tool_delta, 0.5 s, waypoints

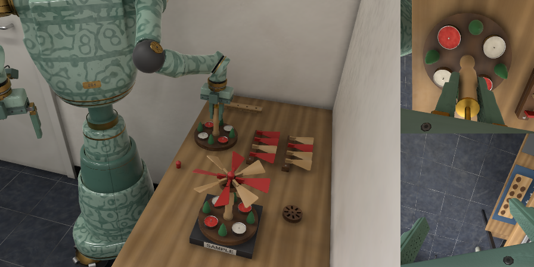R -472 532 725, 0 100 0, 97 0 22, 110. L 60 728 1120, 0 100 -1, 94 0 -35, 23. Base. Camera 1631, 0 59 81, 100 0 0

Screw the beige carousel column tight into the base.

R500500500 L502499502500500630491 B500500500
